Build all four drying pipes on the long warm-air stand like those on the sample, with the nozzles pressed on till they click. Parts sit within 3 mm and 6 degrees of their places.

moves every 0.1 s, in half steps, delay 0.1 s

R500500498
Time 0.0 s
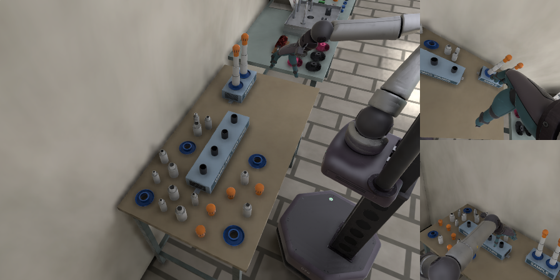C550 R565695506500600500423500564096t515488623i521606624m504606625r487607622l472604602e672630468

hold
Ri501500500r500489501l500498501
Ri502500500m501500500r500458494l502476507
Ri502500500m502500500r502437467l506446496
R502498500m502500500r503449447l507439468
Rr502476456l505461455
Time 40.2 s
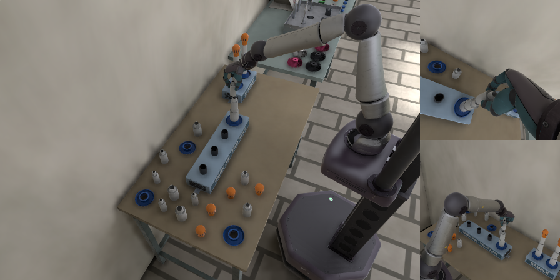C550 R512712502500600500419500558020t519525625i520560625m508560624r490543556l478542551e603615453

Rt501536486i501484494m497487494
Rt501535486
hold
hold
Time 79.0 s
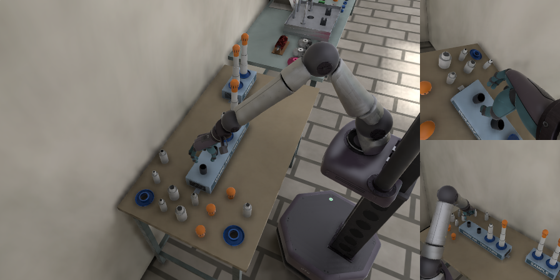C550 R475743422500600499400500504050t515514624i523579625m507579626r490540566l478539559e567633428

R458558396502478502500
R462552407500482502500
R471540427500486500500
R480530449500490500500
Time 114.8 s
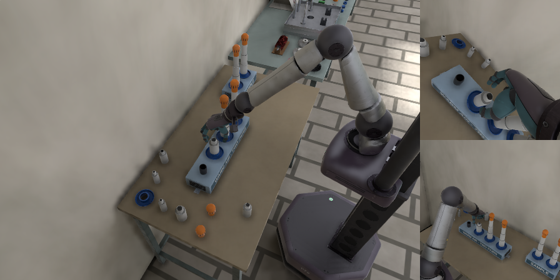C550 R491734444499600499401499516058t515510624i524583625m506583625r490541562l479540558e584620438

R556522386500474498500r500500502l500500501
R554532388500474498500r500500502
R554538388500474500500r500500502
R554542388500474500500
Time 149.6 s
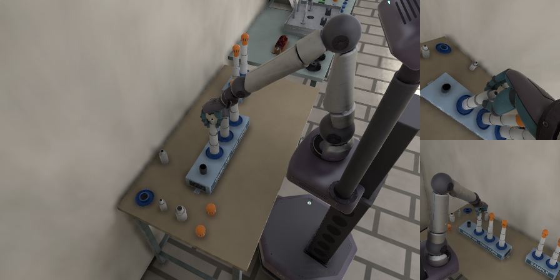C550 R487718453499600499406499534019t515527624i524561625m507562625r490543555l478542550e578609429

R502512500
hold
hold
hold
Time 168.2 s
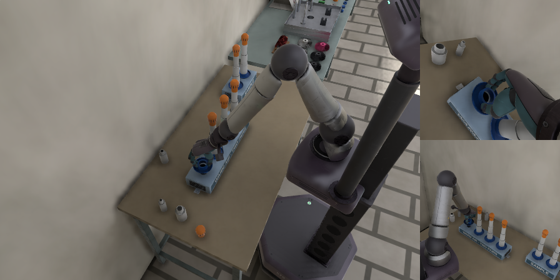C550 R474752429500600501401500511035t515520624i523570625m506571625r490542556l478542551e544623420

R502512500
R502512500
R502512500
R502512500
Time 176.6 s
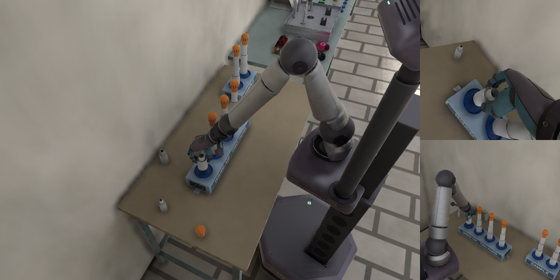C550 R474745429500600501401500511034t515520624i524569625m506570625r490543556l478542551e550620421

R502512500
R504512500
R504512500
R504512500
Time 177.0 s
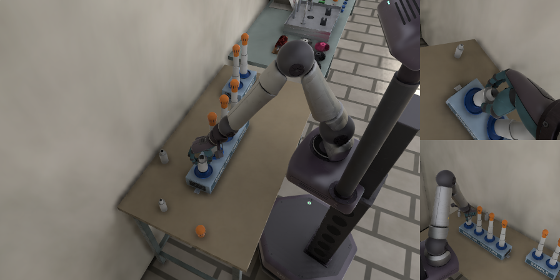C550 R474747429500600501401500511034t515520624i524569625m506570625r490543556l478542551e548621420

R502512500
R502510500
hold
hold
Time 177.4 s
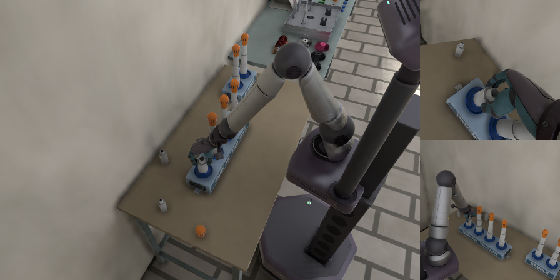C550 R474749429500600501401500511034t515520624i524569625m506570625r490543556l478542551e547622420

Rt503524494i498488497m499489496
Rt503522494i498489497
hold
Rt501512498i499494499m500495499
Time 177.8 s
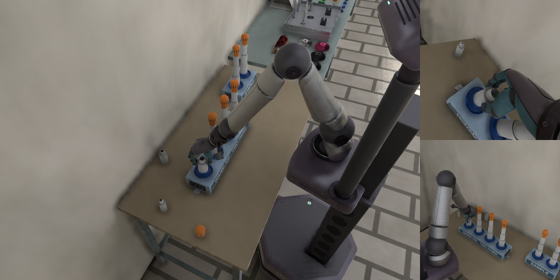C550 R474749429500600501401500511034t515520624i524569625m506570625r490543556l478542551e547622420

Rt499500500i501500500m501500500
R502494502t500498500i501502500m501502500
R504490500t500496500i500504500m500504500
R502478500t500491500i500511500m500511500r500499502l500499501
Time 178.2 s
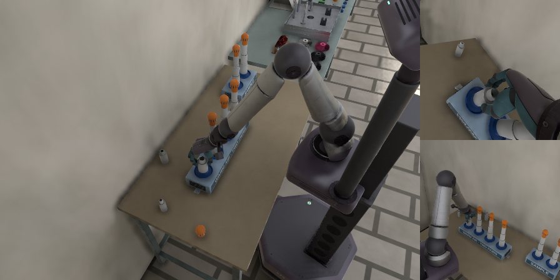C550 R474748429500600501401500511041t515517624i524573625m506573625r490543556l478542551e547622420

R502464500t500490500i499512500m500512500r500498506l501498505
R498444504500502500500t500495500i500508500m500508500r500499504l500499504
R492426508500504500500r500499503l501498504
R475420517500512500500r500499505l501499504
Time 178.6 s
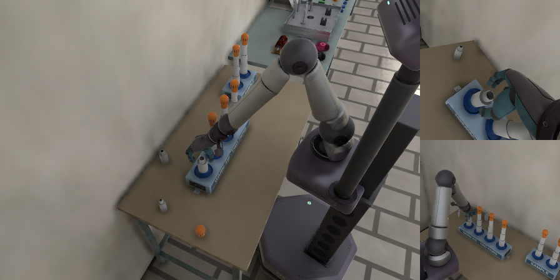C550 R474741429500600501401500512058t515510624i524583626m506583625r490541560l478540555e553618421

R451428530500522500500t500501500l501499504
R428454543500532500500r500500504l500501503
R414486549500538500500l500500501e447530466
R410514554500542500500r500500501l500500501
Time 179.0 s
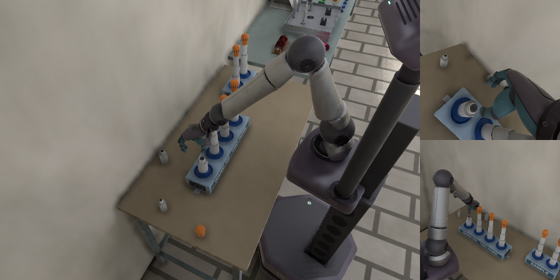C550 R461732436501600501405501531057t515511624i524583626m506583625r490540565l478539559e552618418

R410534554500542502500
R410546554500542502500
R410556554500542502500
R410562554500540502500
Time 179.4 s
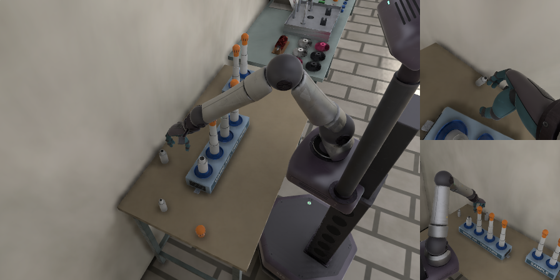C550 R445740446501600500415501553057t515511624i524583626m506583625r490540566l478539560e537630412

R412568553500540502500
R420568549500538502500
R430564543500534502500
R443552534502526502500
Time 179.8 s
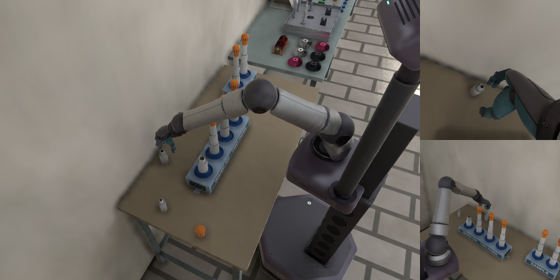C550 R433751453501600500427501569057t515511624i524583626m506583625r490540566l478539560e523648410

R459540526500520502500
R475524517
R490512508500506502500
R498502504
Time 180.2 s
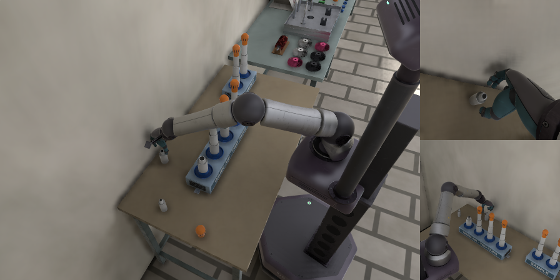C550 R427756456500600500434501575057t515511624i524583626m506583625r490540566l478539560e517657410

hold
hold
R502518502t500505500i500495500m500495500
R504538502
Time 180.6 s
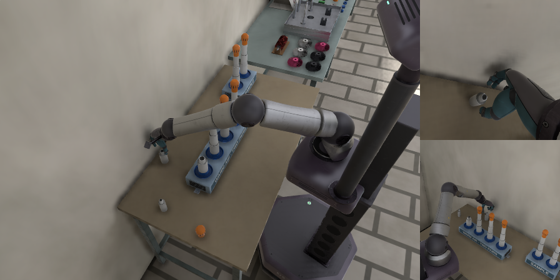C550 R427758456500600500434500575053t515513624i524580626m506581625r490540566l478539560e517658410

R504558502t500505500i500495500m500495500
R504558502t500504500i500495500m500495500
R504548500t500504500i500494500m500495500
R502532500t500504500i500494500m500495500
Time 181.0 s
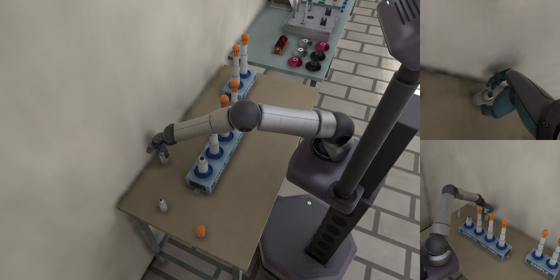C550 R427766457500600500434500575042t515517624i524574626m506575625r490540566l478539560e515664410

R502518500t500504500i500494500m500495500
R502506500500500500500t500504500i500494500m500495500
Rt500504500i500494500m500495500
Rt500504500i500494500m500495500
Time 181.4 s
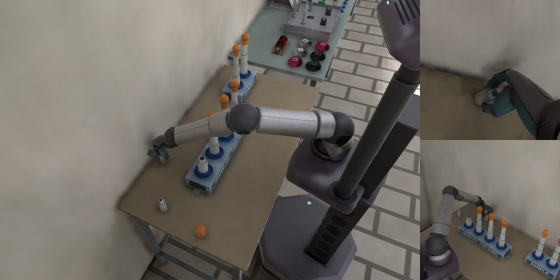C550 R427769457500600500434500575031t515522625i524567626m506568625r490540566l478539560e514666410

Rt500502500i499499500m500495500
Rt500500499m500495500
Rt501512497i499493498m500496498r500500499l501500499
R502496500t502523494i499487496m500492496r500500497l501500497
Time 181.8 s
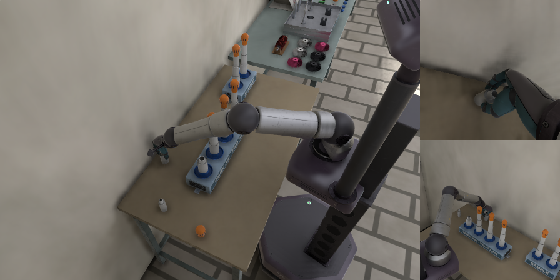C550 R427769457500600500434500575029t515521624i524566626m506566626r490540566l479539559e514666410

R502490500t501522495i499489497
R502482500t502523494i498488496m500491496r500500497l501500497
R506466494500498500500r500500497l501501497
R509452486500496500500
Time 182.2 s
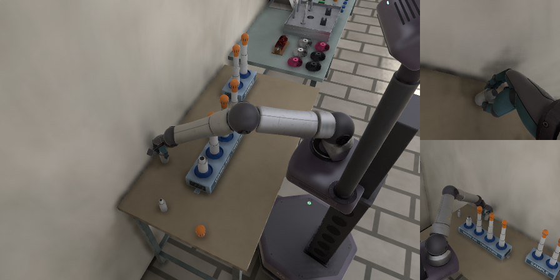C550 R427767456500600500434500575027t514523624i524565625m507566625r490540562l479539556e515664410

R519436469500490500500r500500497l500500498
R530428453500482500500r500501497l500500498
R540420436500476500500
R549416428500470500500
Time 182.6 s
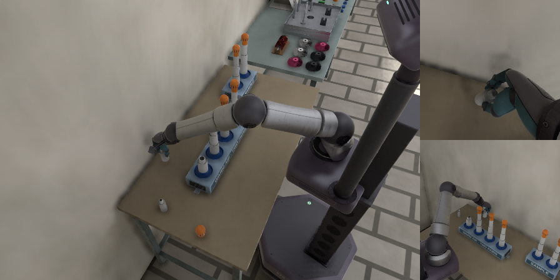C550 R432754448500600500426500568027t514523624i524565625m507566625r490541558l479540553e520652407

R559414428500468500500t503523494r500501498l500501499
R567416431500464500500
R576418437500464500500t504524493i498487496m499490496l500501499
R582420443500462498500t504527492i498486496m499489496r500501499l500501499
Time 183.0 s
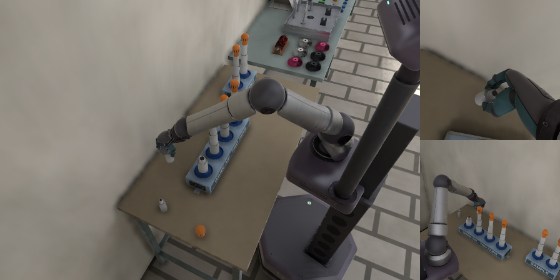C550 R441741438500600500415499553027t515523624i524565625m506565625r490541557l479541552e533635406

R590424450500462498500t504530490i497484495m499488495
R597428460498462498500t504531489m500487494r499501499
R605434470498460500500i497483494m500487495r499501499
R607442480498460500500
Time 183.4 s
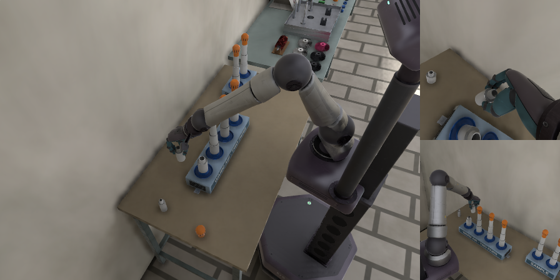C550 R459728430500600500405500530026t515524624i524565626m506566625r490543556l478541551e550620413

R604458490500464500500
R594476496500468500500
R568498499500478498500
R544514502500486498500
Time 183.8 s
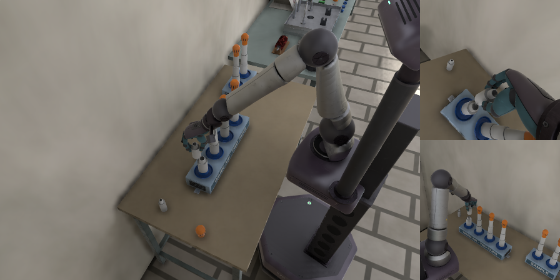C550 R473725429500600500401500513026t515525624i525565626m506566625r490543556l478541551e565612423

R520516501
hold
R504502500498500500500
hold
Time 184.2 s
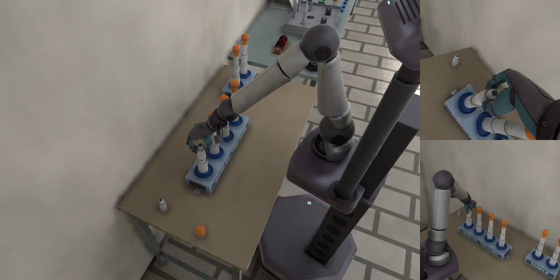C550 R475727429500600500401500511026t515525624i525565626m506566625r490543556l478541551e565612425

hold
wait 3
R502500502
R502506502498500502500
R500510502494500504500
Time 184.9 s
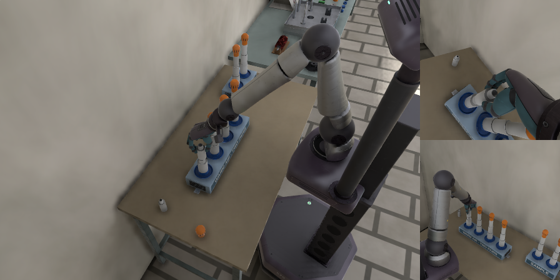C550 R475727429500600500401500511026t515525624i525565626m506566625r490543556l478541551e565612425

R502512502
R502512502
R502512500
R504512500
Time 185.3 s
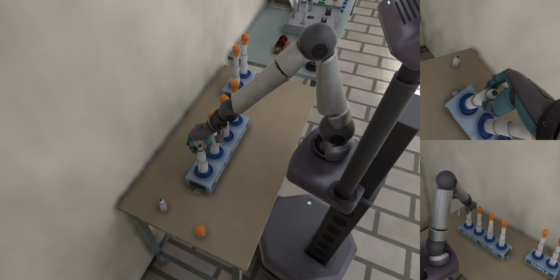C550 R474729429499600497401499511026t515525624i525565626m506566625r490543556l478541551e563613428

R504512500
R504512500
R502512500
R502512500t505530489i497482493
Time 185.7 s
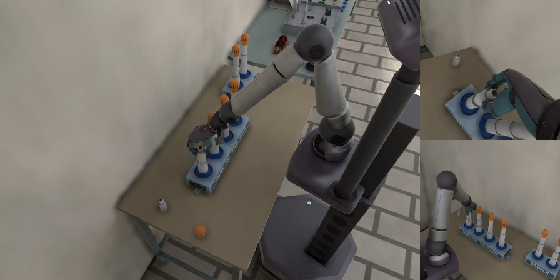C550 R474732429499600497401499512026t515525624i525565626m506566625r490543556l478541551e561614427

R502512500
R504512500
R504508500
hold
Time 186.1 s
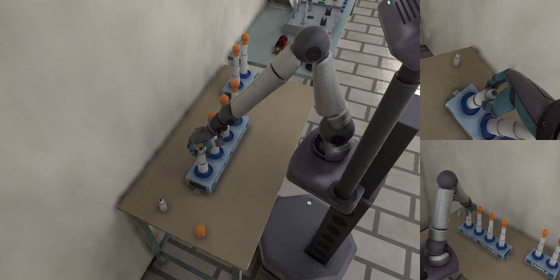C550 R474734429499600497401499511026t516525624i525565625m506566625r490543556l478541551e560615427

hold
hold
Rt502519495i497489497m500492497
R502496500t500503500i500498500m500499500
R502492500t500498500i500502500m500502500
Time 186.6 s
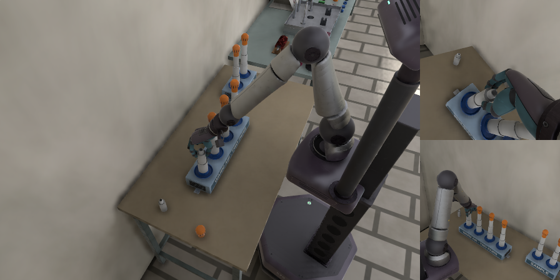C550 R474734429499600497401499511028t516523625i525566626m506566625r490543556l478541551e560615427

R502484500t500497500i501504500m500504500
R502470496t500494500i500509500m500508500r500499501l500499501
R497460486500498500500t500489500i499514500m500513500r500499502l501498503
R488466458500496500500t499493500i499510500m500510500r500498506l501498505
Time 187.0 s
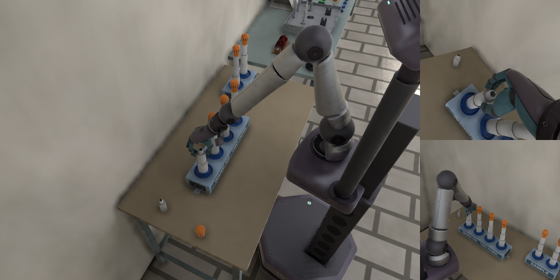C550 R474729428499600497401499511048t516515625i525578626m506577625r490542558l478540553e562614427

R477482429502492500500m500505500r500499504l501499503
R462508405502488500500t499501500i499500500l500500502
R450530398502486500500r500500502l500500502
R436548402502486500500
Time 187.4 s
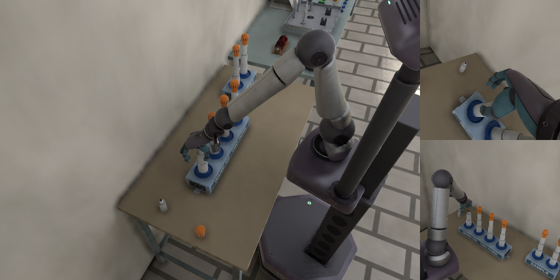C550 R467731413499600498400499504050t515514624i524580626m506580625r490541562l478539556e558615419

R426560411502486500500r500500502
R417566421502486500500r500500502l501500502
R411568433500486500500r500500502
R404570446500488500500r500500502
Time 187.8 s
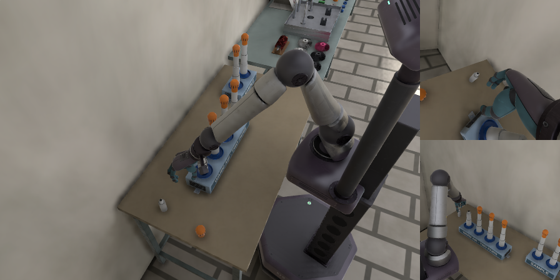C550 R455741400500600499400500497050t515514624i523579626m506580625r490541564l479539558e543625411

R402570458500488502500r500500502l500500501
R407564470502490502500
R417554481500490502500
R436540490500492502500
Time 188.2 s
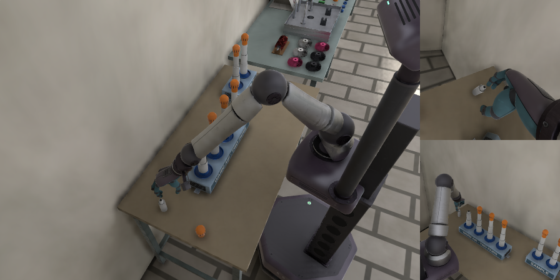C550 R438752394501600500400501490050t515514624i523579626m506580625r490541566l478539559e529639410

R454528496
R474514499
hold
hold
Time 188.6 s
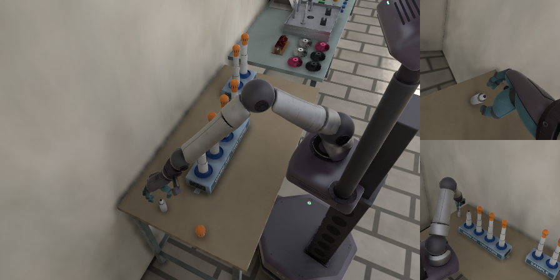C550 R432756393500600500401500488050t515514624i523579626m506580625r490541566l478539559e524645412

hold
hold
R502520502t500505500i500495500m500495500
R502542502
R504560502t500505500i500494500m500495500
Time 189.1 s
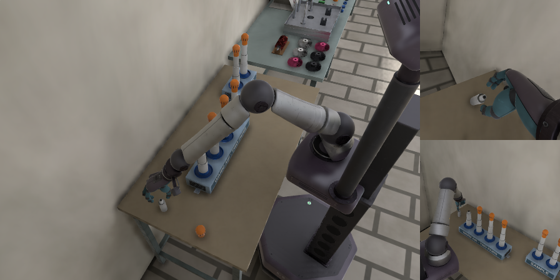C550 R432760394500600500401500488042t515518625i523575626m506575625r490541566l478539559e523647412

R502562500t500504500i500494500m500495500
R504550500t500504500i500493500m500495500
R502534500t500504500i500493500m500495500
R502516502t500504500i500493500m500495500
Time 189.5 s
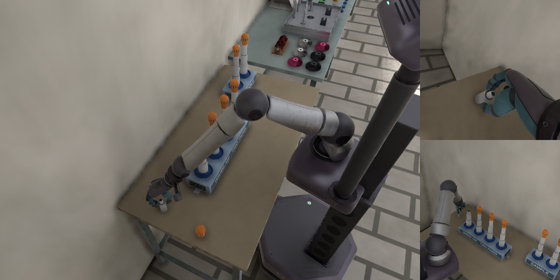C550 R432769394500600500401500488030t515523625i523567626m506569625r490541566l478539559e520653410

R502506502t500505500i500493500m500495500
Rt500505500i500493500m500495500
Rt500502500m500495500
Rt500500499i500498499m500495500
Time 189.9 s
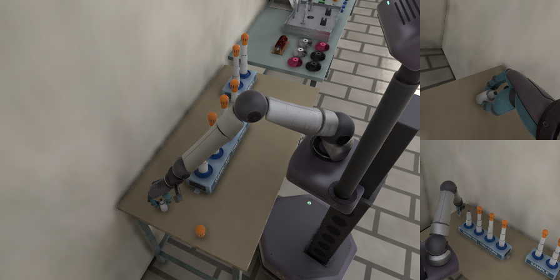C550 R432769394500600500401500488023t515525625i524562627m506564626r490541566l478539559e519653410

Ri500499499m500495500
Rt501515497i499491498m500496498r500500499l501500499
Rt503526493i498486496m499493496r500500497l501500497
R502490500t503527493m499492496
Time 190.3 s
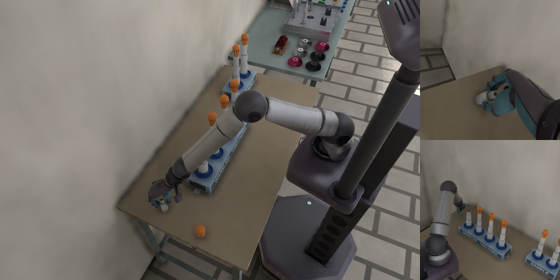C550 R432769394500600500401500488020t514527624i524561626m506562625r490541564l479539558e519653410

R502480500i497486495m499490496r500500497
R504462500t503523493r500500497l501500497
R506444504t504523493
R516420511500502500500r500500497
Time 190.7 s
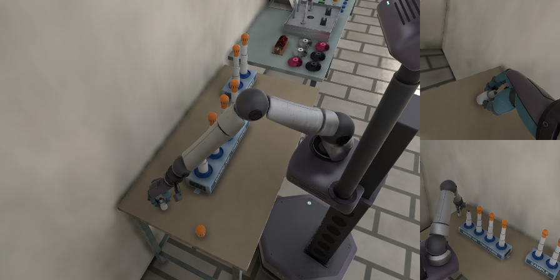C550 R432765394500600500401500488019t514527624i524560626m505562625r490540561l479539555e521650411

R529404523500504500500r500501497l500500498
R543392534500506500500
R556388544500508498500
R564390552500510498500r500501498l500501499
